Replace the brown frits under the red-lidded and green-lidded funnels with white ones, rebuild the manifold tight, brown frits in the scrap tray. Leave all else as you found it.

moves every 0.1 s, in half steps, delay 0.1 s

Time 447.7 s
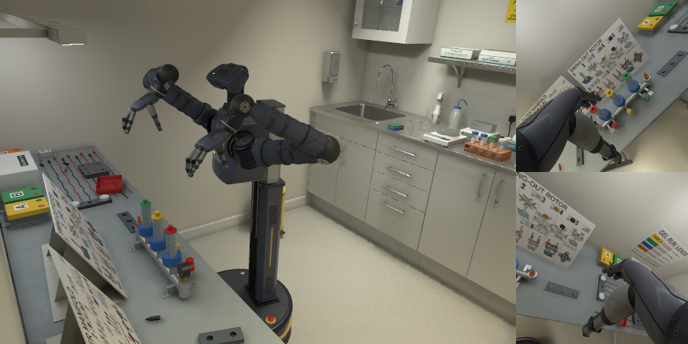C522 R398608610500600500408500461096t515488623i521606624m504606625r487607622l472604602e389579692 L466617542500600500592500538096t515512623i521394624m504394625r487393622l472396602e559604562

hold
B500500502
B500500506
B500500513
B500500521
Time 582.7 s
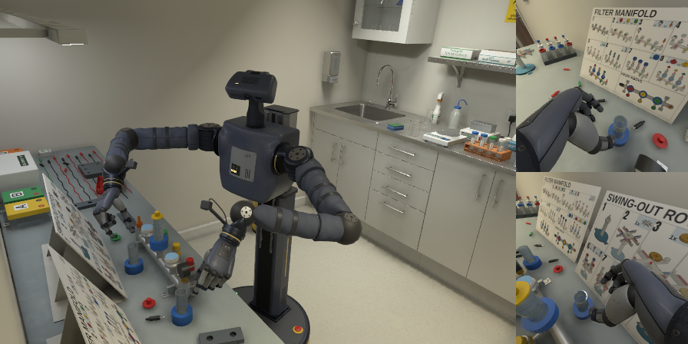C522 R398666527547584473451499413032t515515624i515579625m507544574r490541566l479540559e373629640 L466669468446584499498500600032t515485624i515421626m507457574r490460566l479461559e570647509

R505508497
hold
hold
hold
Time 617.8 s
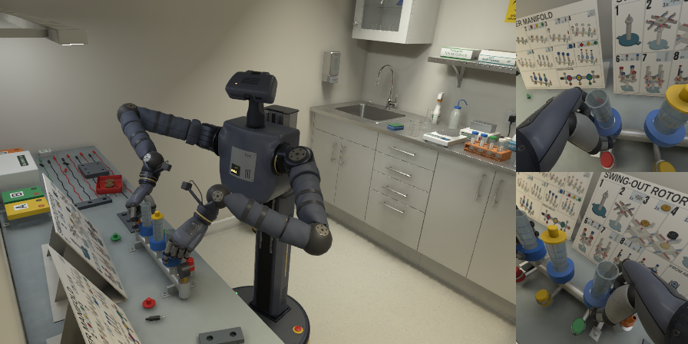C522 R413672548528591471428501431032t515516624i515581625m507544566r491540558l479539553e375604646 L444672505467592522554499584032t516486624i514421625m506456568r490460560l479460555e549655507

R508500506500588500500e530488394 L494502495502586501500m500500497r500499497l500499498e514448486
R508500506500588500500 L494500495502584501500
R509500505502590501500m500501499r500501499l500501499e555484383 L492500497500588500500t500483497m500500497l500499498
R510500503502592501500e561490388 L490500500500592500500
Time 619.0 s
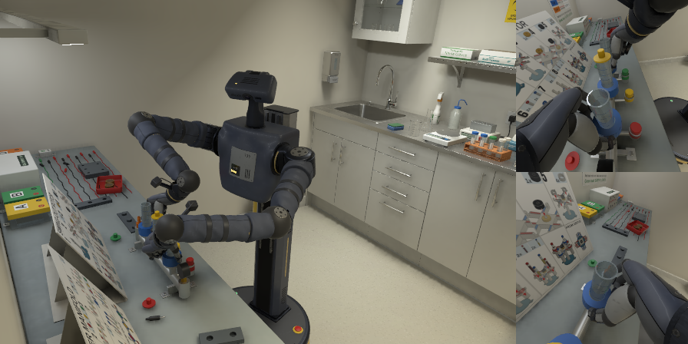C522 R415672548470591473433500574035t516513624i516581626m507545562r490542556l478542551e401600597 L441672504523591535583500445034t515487624i515420625m506455562r490458556l478458551e518642507

R495500506500434500500t500497500i500504500 L508500499499436502500t501503500i500497500
R491498505500410500500t499494500i500505500m500499502r500499502l500499501 L511500499499410502500t501506500i500494500m500501502r500500502l500501501
R491498505500402500500t499495500m500499506r500497503l501498505 L511498499500400500500t500505500m500501506r500499504l501502503
R491498505500406500500t499498500m500500507r500499506l500499503e445482595 L510498503500406500500i500498500r500501504l501503504
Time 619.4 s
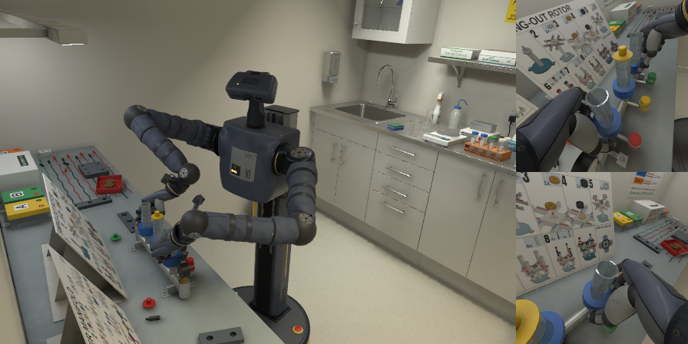C522 R414672548488591461405500530042t516508625i515586626m507544564r490541557l478541552e394596606 L443672504503591540600499494042t516492624i515414625m506456564r490459557l478459552e536645504

R490498503500414500500m500500506l501498503 L508498503500414500500m500500506r500501503l500501505
R490500500501418498500m500500506r500500503l501498503 L508500506502418501500m500500506r500502504l500500504
R491500495501416498500r500500502 L507500508500418500500t500499500m500500505e525526510
R491500495500416500500r500500502 L507500508500416500500r500500502l500500502e490560515
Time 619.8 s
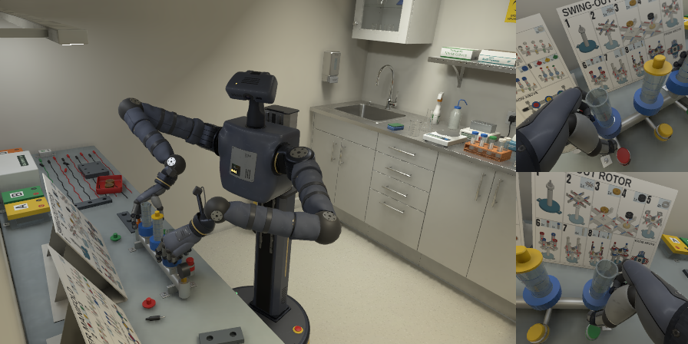C522 R414672549514592463406500466043t515507624i515587625m507544573r490540563l479539557e383595626 L444672505478592534584499555044t515494624i515413625m506456572r490460563l478461557e553644504

R491500495498418499500r500500502l500500502e476510588 L503500505500414500500r500500502e469562514
R491500495498420499500r500500502e491496567 L503500505500416500500
R492498494500426500500t500504500i500495500r500500502l500501502e501486537 L502498504500424500500t500495500i501505500r500499502l501500501
R493498492500440500500t500509500e501490518 L502500504500438500500
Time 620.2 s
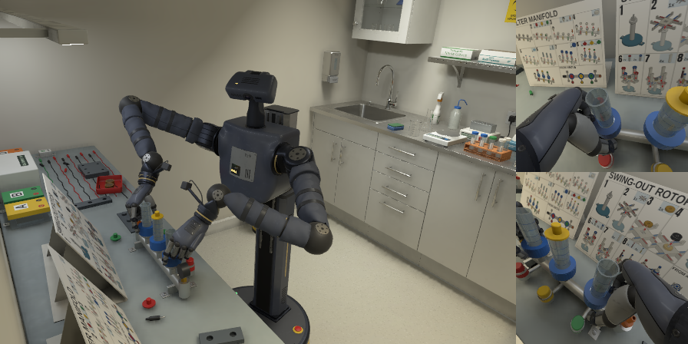C522 R413672549533592477443500418043t515507624i515586625m507544574r490540565l479538559e378596645 L444672506462591515537500593043t515493624i515414625m506456574r490461565l478461559e549654506

R496498492498456499500t499500500i500499500e498504506 L502502504500454497500i500505500
R498498496498476499500t500502500i501495500m500500499r500500499l500500499e497510500 L500502503500474497500t500496500i500505500
R498498499t500507500i501490500m500500497r500500497l500500497 Li500505500
Rt501517498i501482498l501500497 Lt500501500i500501500
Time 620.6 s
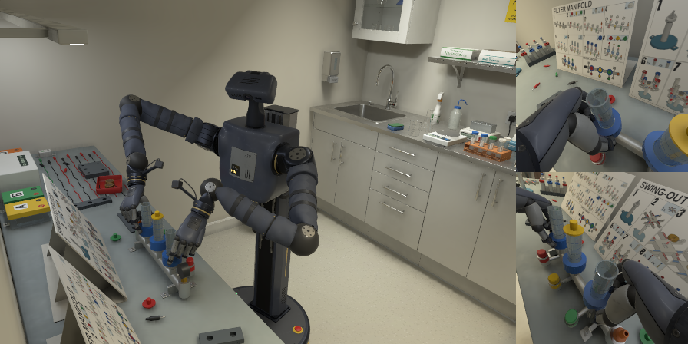C522 R412672548539591487466500406036t515512625i515582625m507544573r490540565l479539559e378596647 L444672506460591504509500600035t515488624i515419625m506456574r491460566l479461560e539656507

Rt501515498m500500497r500500497l501501497 Lt501494500i501507500m500500499r500500499l500500499
R502500501500504500500t501517497i501481497m500500497r500500497 L500500500500504500500t501487499i501513499m500500497r500500497l500500497
R503502505500522500500i502481497m500500497l500500498e492522507 L500500497500522500500t501482498i501517497
R503502505502540501500m500500497r500500497l500500498 L501500496500542500500m500500497r500500497l501500497
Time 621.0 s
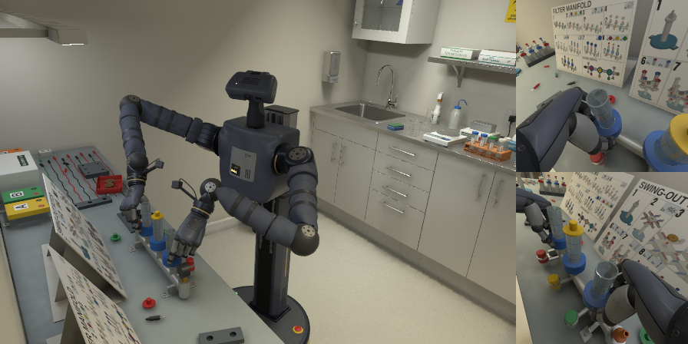C522 R412672548538591486464500407032t515515624i515581625m507544569r491540561l479540556e378596647 L444672506460591505513500599033t515487624i515421626m506456572r491460564l479461558e539656507

R505502507502558501500m500500497l500500498e485544493 L499500494500558500500t501481497i502518497m500500497r499500497
R507502508500576500500t502515498m500500497r500501497l500501498e490542467 L498500493503576500500m500500497l501499498
R507500508497588500500e504516437 L495500493503588500500m500500497r500500497l500500498e552462493
R508500506499588502500m500501498r499501498l500501498 L494500495502588501500m500500497l500500498e534442486
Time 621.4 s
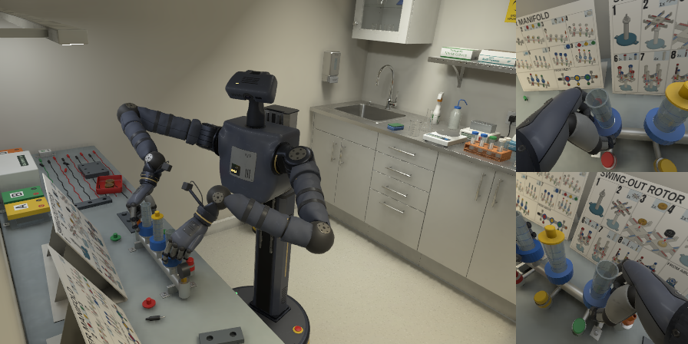C522 R413672548527591470425501434032t515516624i516581625m507544565r491541558l479540553e375604645 L444672505468592524557499582032t516486624i515421625m506456568r490460561l479460555e550653506

R509500505500584500500 L494500495500584503500m500500497r500499497l500500498e507452488
R510500503500584500500 L494500495502582501500e479484494
R509500502502586501500m500500499r500502499l500501499e555484385 L492500497502586501500t500482497i502519497m500499498r500499498l500499498
R510500500502588501500e563486392 L491500498502588501500
